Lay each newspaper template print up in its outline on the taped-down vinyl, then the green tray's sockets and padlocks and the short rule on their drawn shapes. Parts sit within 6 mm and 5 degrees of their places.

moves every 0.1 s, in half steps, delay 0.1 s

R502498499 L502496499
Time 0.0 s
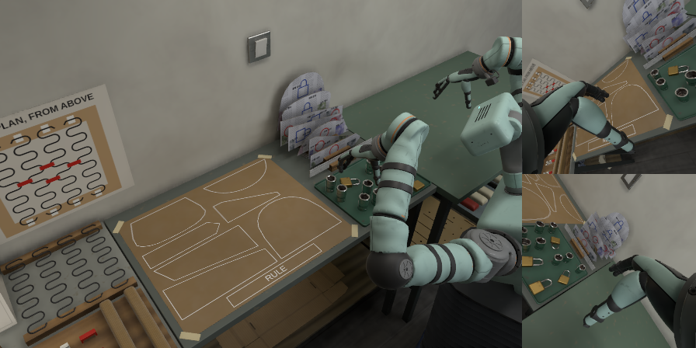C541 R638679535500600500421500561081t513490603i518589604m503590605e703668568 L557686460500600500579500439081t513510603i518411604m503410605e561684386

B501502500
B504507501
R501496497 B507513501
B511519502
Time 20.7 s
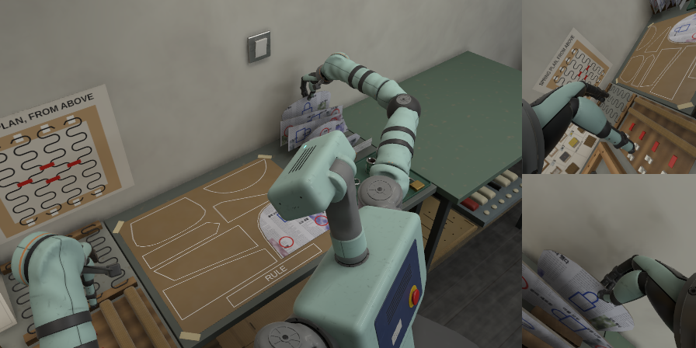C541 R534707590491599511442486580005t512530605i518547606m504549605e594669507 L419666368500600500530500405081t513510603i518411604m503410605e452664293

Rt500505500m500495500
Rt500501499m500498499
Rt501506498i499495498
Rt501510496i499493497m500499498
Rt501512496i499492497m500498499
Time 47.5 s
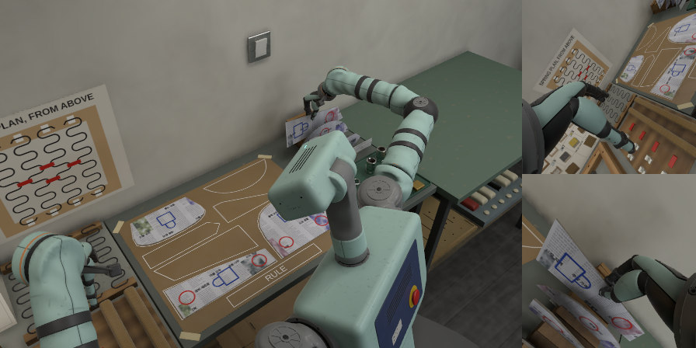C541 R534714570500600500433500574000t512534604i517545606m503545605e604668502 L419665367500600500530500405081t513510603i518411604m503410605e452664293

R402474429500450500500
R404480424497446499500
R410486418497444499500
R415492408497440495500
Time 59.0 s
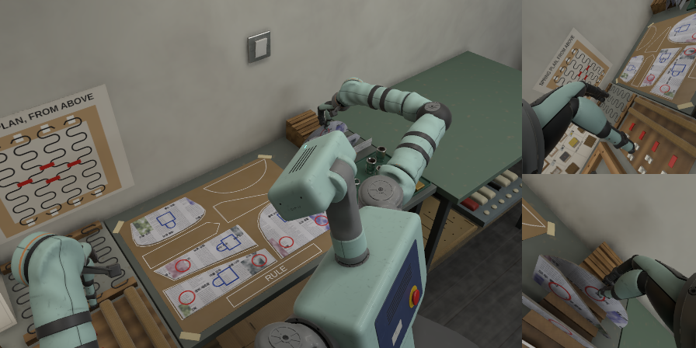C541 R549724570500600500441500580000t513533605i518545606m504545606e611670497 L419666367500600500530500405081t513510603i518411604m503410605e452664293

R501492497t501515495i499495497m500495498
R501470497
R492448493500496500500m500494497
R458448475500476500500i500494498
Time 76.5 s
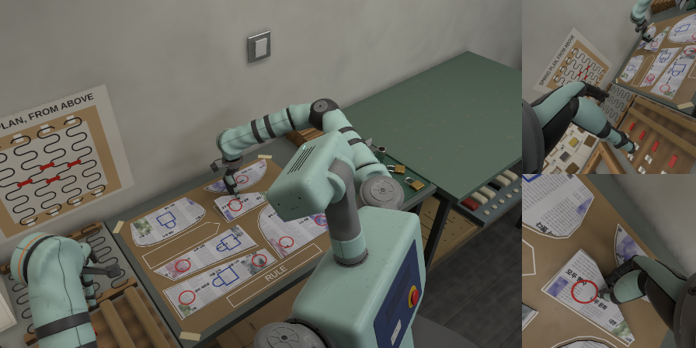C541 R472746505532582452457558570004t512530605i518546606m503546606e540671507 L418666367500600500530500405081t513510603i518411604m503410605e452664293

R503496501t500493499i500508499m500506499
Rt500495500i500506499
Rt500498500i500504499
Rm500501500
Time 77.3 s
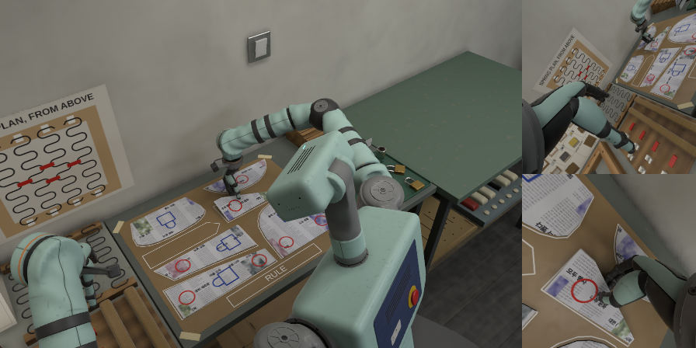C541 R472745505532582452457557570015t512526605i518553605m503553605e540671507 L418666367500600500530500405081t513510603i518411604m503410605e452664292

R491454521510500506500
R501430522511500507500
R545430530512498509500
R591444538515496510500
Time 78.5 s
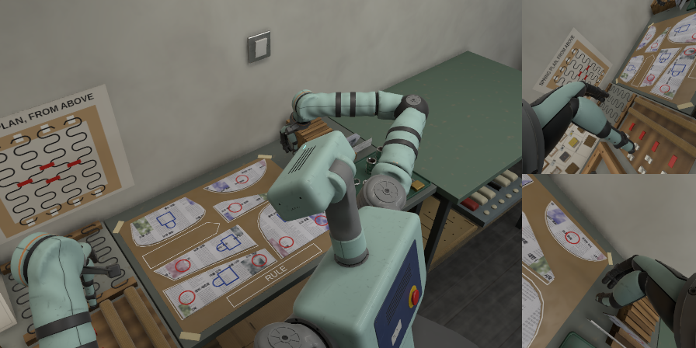C541 R523720534510598485442518579018t512524605i518554605m503555605e605670501 L419666367500600500530500405081t513510603i518411604m503410605e452664293

R609504562519500512500e588542448
R605512564518500511500e573540450
R595518559514500508500e553528456
R581522550508500507500e533522470
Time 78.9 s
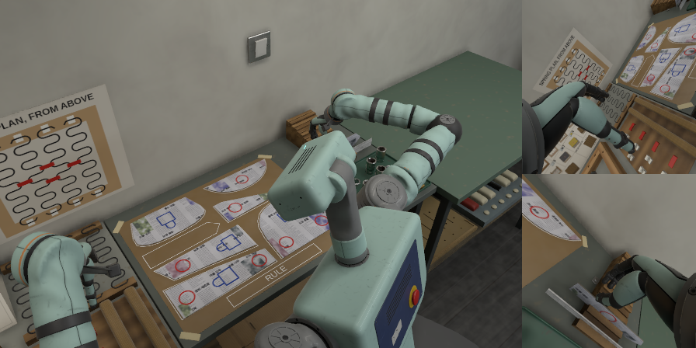C541 R546723549501600498440502580018t512524605i518554605m503555605e622678490 L419665367500600500530500405081t513510603i518411604m503410605e452664293

R560520542e518516483
R543516531e506510494
R529512518
R517504509
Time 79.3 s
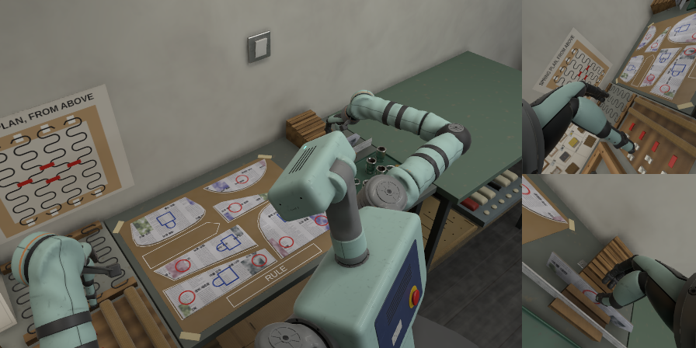C541 R556728556500600499440500580018t512524605i518554605m503555605e624681487 L418666368500600500530500405081t513510603i518411604m503410605e452665293

hold
hold
hold
hold
hold
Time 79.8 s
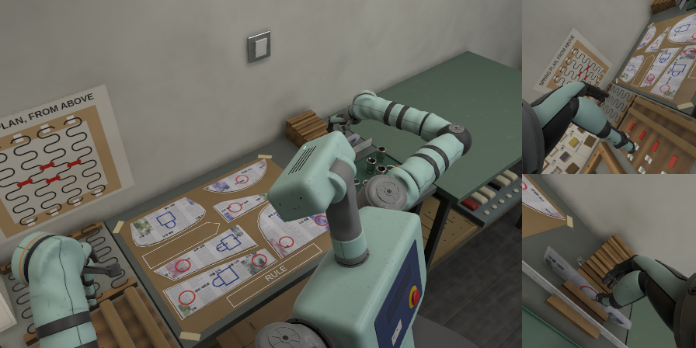C541 R557728557500600499440500580018t512524605i518554605m503555605e625681487 L418666367500600500530500405081t513510603i518411604m503410605e452665293

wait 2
R499494498
hold
R502496499
hold
R502500499t501504500i500498500m500498500
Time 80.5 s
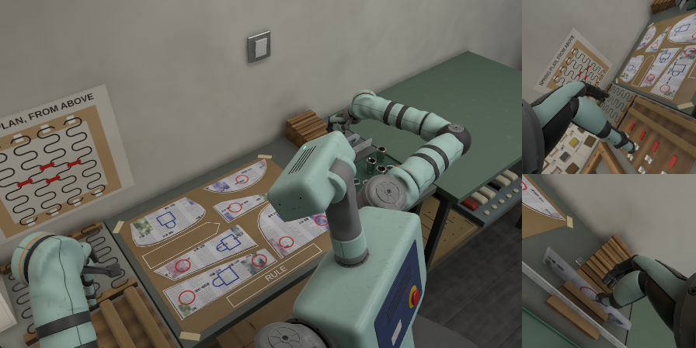C541 R557728557500600499440500580018t512524605i518554605m503555605e624681487 L418666367500600500530500405081t513510603i518411604m503410605e452665293

R501516497t501506500i500496500m500496500
R502532499i500496500m500496500
R502532499t500505500i500496500m500495500
R503526498t500505500i500496500m500495500
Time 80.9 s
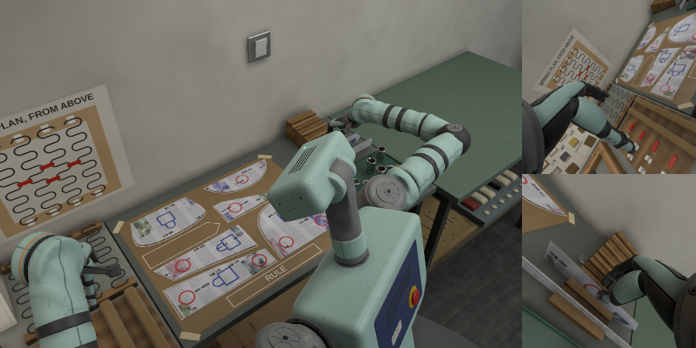C541 R557733557500600499441501580009t513529605i518551605m503551605e624681487 L419666367500600500530500405081t513510603i518411604m503410605e452665293

R502512496t500505500i500495500m500495500
R501500497t500505500i500495500m500495500
Rt500505500i500495500m500495500
Rt500502499i500498500m501500500
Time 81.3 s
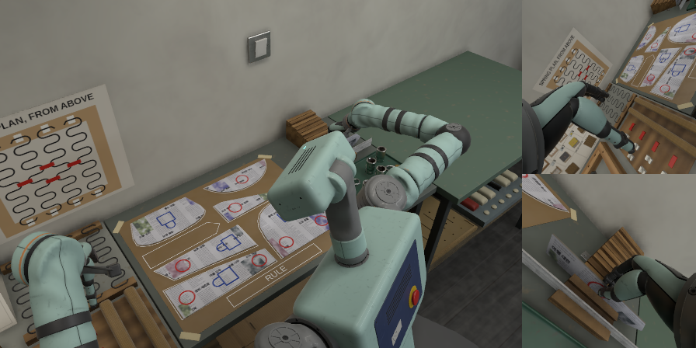C541 R557736557500600500441500580000t513533605i518546606m503546606e624681488 L419666367500600500530500405081t513510603i518411604m503410605e452665293

Rt500507497i499497498m501499499
Rt501511495i499495497m500498498
R502492499t501512495i499494497m500497498
R499470498t501511496i499493497m500496498
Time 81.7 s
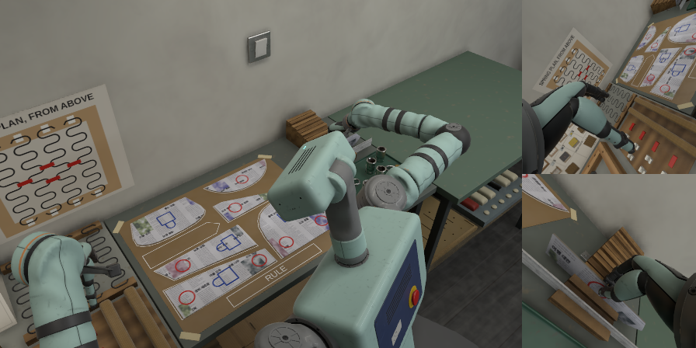C541 R557735557500600499440500580000t513535604i518546605m503546605e624681488 L418666368500600500530500405081t513510603i518411604m503410605e452665293

R492450493
R460454470
R425468448499500498500
R403482435498500497500e462478535
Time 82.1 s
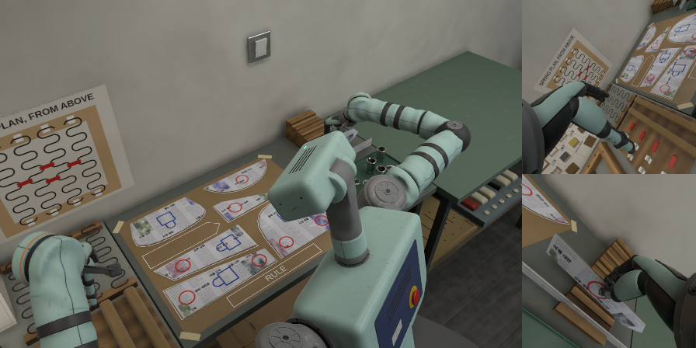C541 R548727551500600499441501580000t513535604i517546605m503546605e622678489 L419665367500600500530500405081t513510603i518411604m503410605e452665293

R396492430496500498500e451480544
R393494429e442476547
R394496427497500499500
R394496427496500498500
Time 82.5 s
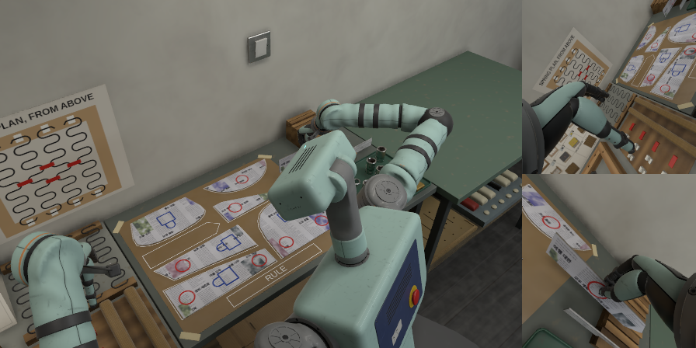C541 R524726535503600498441504581000t513535604i517546605m503546605e609672499 L419666367500600500530500405081t513510603i518411604m503410605e452664293

R394494427495500498500
R396494426492500498500
R397498423490500494500
R400498421485500490500
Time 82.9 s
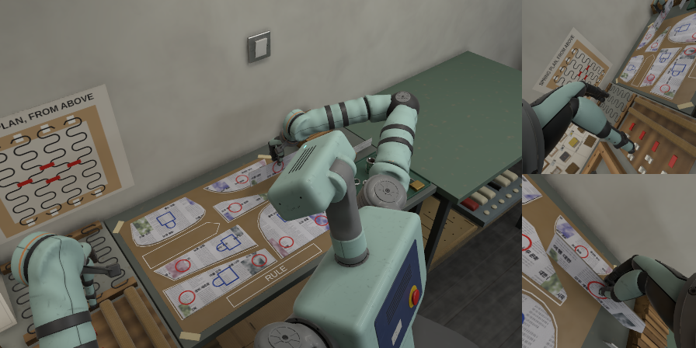C541 R503726521506600493441509580000t513535604i517546605m503546605e593667506 L418666367500600500530500405081t513510603i518411604m503410605e452664293

R404498419481500488500e366468507
R404502416478500485500e364472495
R405502414475500484500e364480483
R408506414475500484500
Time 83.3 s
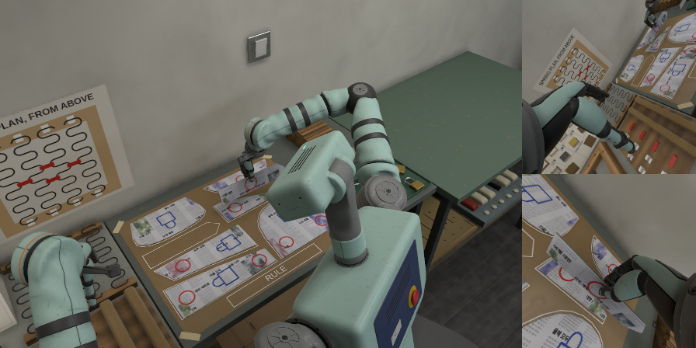C541 R481727502517596478444528578000t513535604i517546605m503546605e563660509 L418666367500600500530500405081t513510603i518411604m503410605e452664293

R407508417477498483500
R405512418479498487500
R404514419481500490500
R403518422483500491500
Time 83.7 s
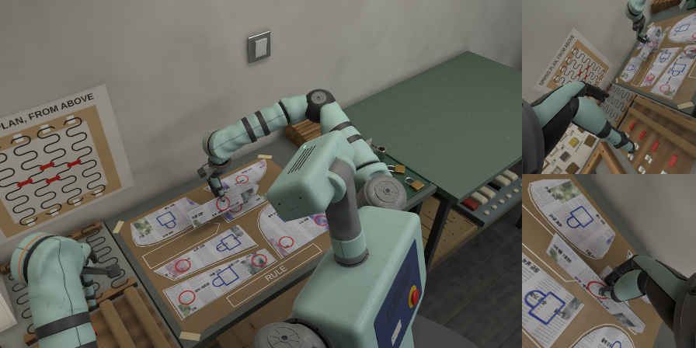C541 R460730483529588462448548571000t513535604i517546605m503546605e535660501 L418666367500600500530500405081t513510603i518411604m503410605e452664292

R405520425486500492500
R412518430487500494500
R424518439490500494500
R449520458494500497500
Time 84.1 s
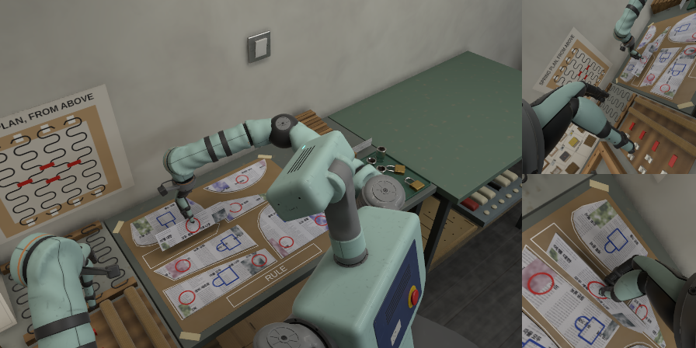C541 R439734466536581453452559565000t513535604i517546605m503546605e511669486 L418666367500600500530500405081t513510603i518411604m503410605e452664292

R470524476496502500500
R486522492
R497516499
R503506501
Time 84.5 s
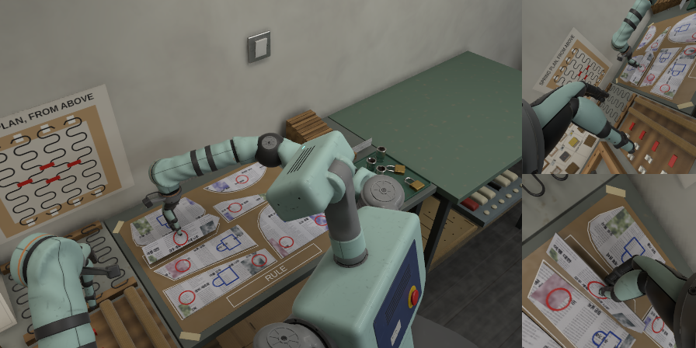C541 R433740461537579450454562564000t513535604i517546605m503546605e502677476 L418666367500600500530500405081t513510603i518411604m503410605e452664292

R503500501
hold
hold
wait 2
R505496502
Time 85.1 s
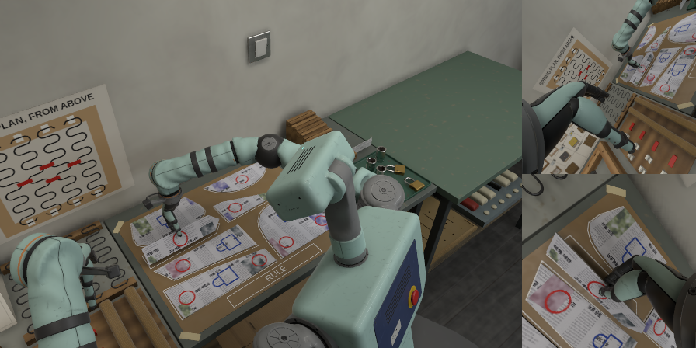C541 R432740461536579450453561564000t513535604i517546605m503546605e502678476 L418666367500600500530500405081t513510603i518411604m503410605e452664292

R508496502
hold
Rt501509497
hold
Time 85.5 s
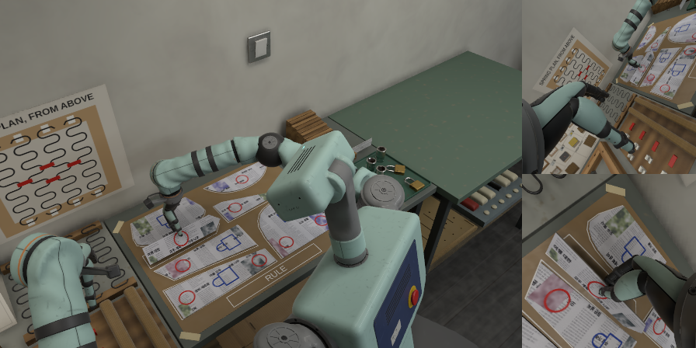C541 R433740461536579450453561564000t513535604i517546605m503546605e503677477 L418666367500600500530500405081t513510603i518411604m503410605e452664292

hold
R502508503499496503500
R500518504498494504500
R498520508500496504500
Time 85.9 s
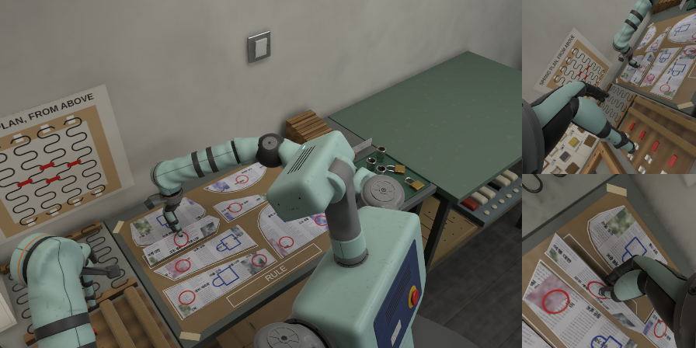C541 R433742462537579451452561563000t513535604i517545605m503546605e503678477 L418666367500600500530500405081t513510603i518411604m503410605e452664292

R495516512506498506500
R498510508506498506500
R500506504504500502500
hold
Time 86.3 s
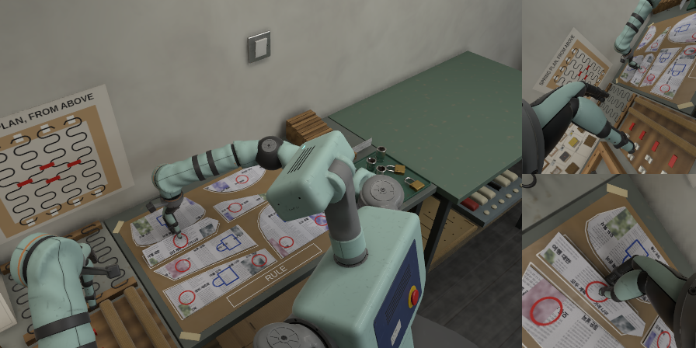C541 R431745464535582454449558563000t513535604i517546605m503546605e502681477 L418666367500600500530500405081t513510603i518411604m503410605e452664292

R503498501501500502500
hold
hold
R504498500
R505498497
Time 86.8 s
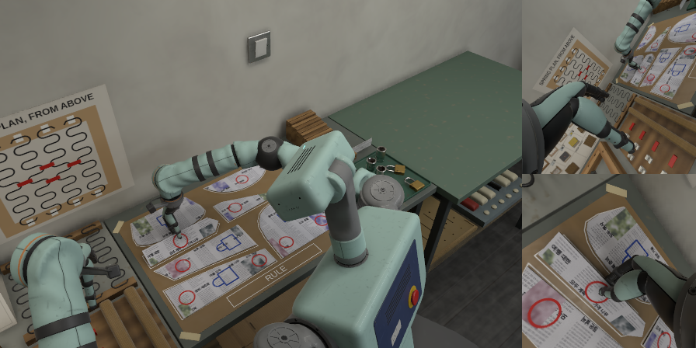C541 R431746464534582454448557564000t513535604i517546605m503546605e502681477 L418666367500600500530500405081t513510603i518411604m503410605e452664292

hold
hold
hold
Rt500505499i500496499m500498499
Rt500499500i500499500m500499500
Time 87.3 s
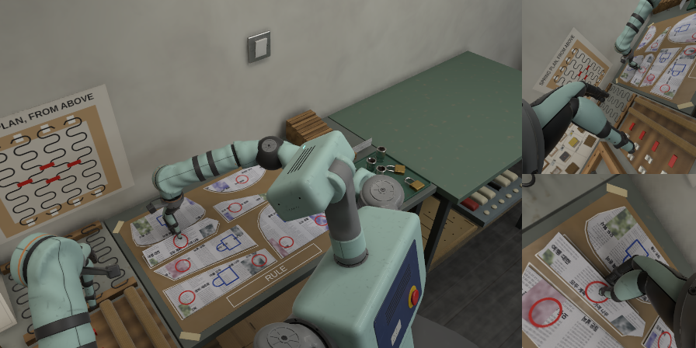C541 R431746464534582454448557564000t513535604i517546605m503546605e502680477 L418666367500600500530500405081t513510603i518411604m503410605e452664292

Ri500501500m500501500
Rt500498500i500501500m500502500
Rt500498500i500502500
Rt500497500i500503500m500503500
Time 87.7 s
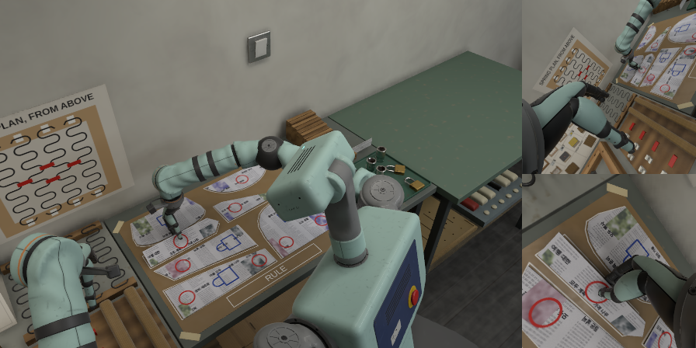C541 R431746463534582454448557564003t512533605i517548606m503548606e502681477 L418666367500600500530500405081t513510603i518411604m503410605e452664292

Rt500493500i500506500m500505500
hold
hold
Ri501500500
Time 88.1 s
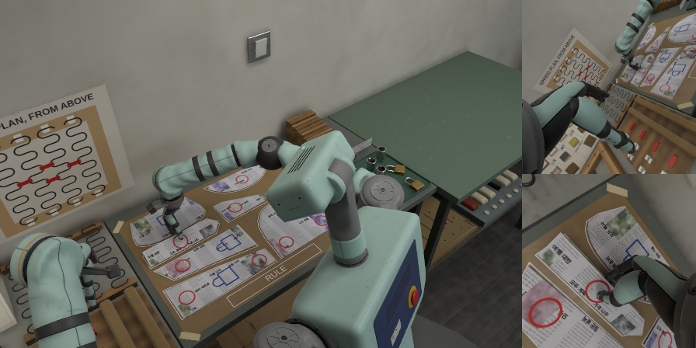C541 R431746463534582454448557564014t512527605i517554606m503553606e502680477 L418666367500600500530500405081t513510603i518411604m503410605e452664292

hold
hold
R499490507504500502500
R493482516506500506500
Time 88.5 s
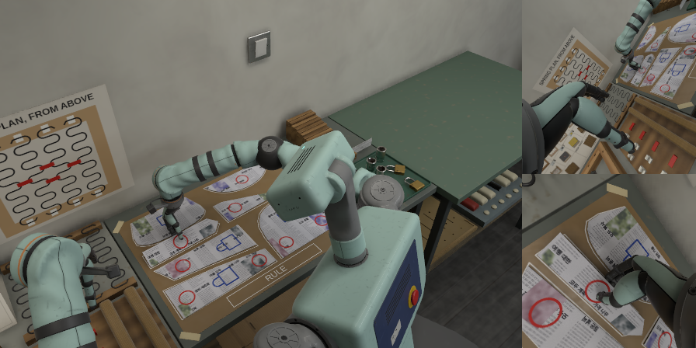C541 R431745464534583455448556564015t512526605i518553606m503553606e502680477 L418666367500600500530500405081t513510603i518411604m503410605e452664292

R489464518508500507500e496484489
R489444518508500507500e497472486
R494430513506500506500
R500428504
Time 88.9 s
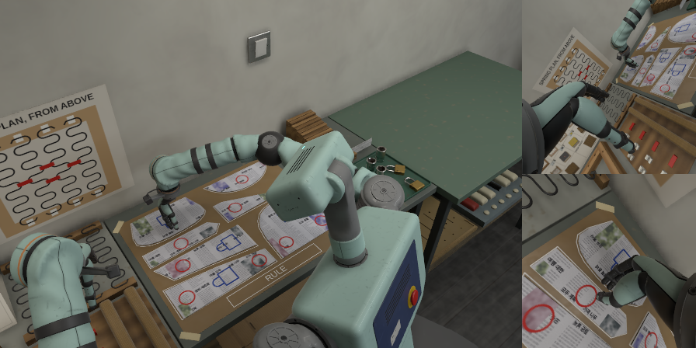C541 R428735468530586459446550567015t512526605i518553606m503553606e503674476 L418666367500600500530500405081t513510603i518411604m503410605e452664292

R503440501
R503454501
R503468501
R504482500
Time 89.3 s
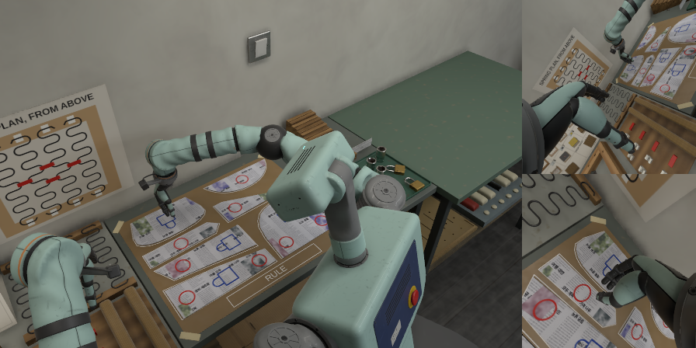C541 R428725468529587460445550567015t512526605i518553606m503553606e503670475 L418666367500600500530500405081t513510603i518411604m503410605e452664292

R504490500
hold
hold
hold
B500502496
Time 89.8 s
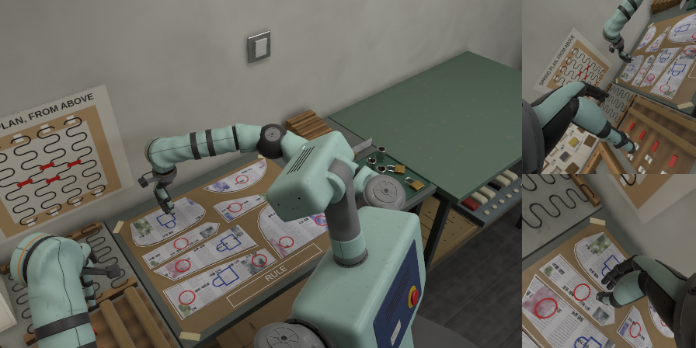C541 R428724468529587460445550567015t512526605i518553606m503553606e503669475 L418666367500600500530500405081t513510603i518411604m503410605e452664293

B502508485
B504516470
B505524456
B507531445
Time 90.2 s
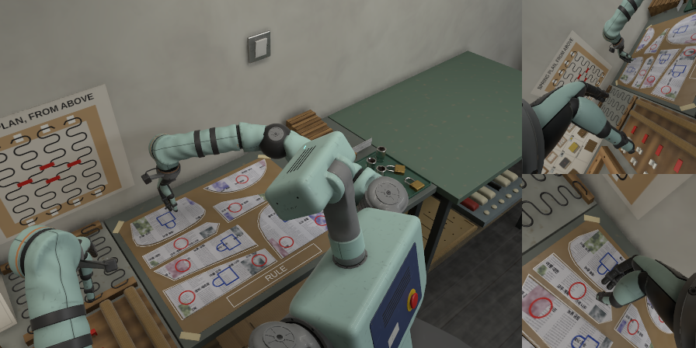C541 R431724473527587458450550571015t512526605i518553606m503553606e507669475 L415665373500600500524500403081t513510603i518411604m503410605e441664297

B508535437
B509537432
B509537432
B509535436
